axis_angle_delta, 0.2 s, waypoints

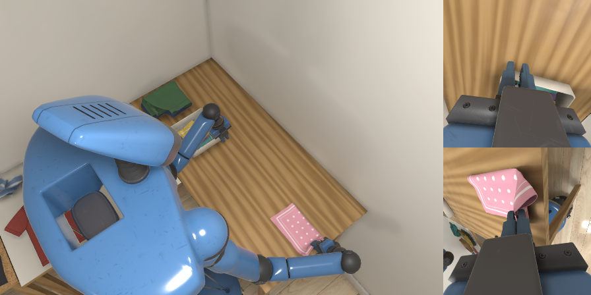R 491 -336 864, 4 60 -80, -3 -79 -61, 6. L 495 281 915, 19 -7 -98, -98 -1 -19, 13. Base. Camera -26 -515 2378, 28 44 -85, 80 -60 -5

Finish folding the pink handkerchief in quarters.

right position: 0.0 1.4 1.1; rotation: -0.99 -0.14 -0.07 6.7; gripper: 0.0
left position: 0.0 0.0 0.0
base: 0.0 0.0 0.0
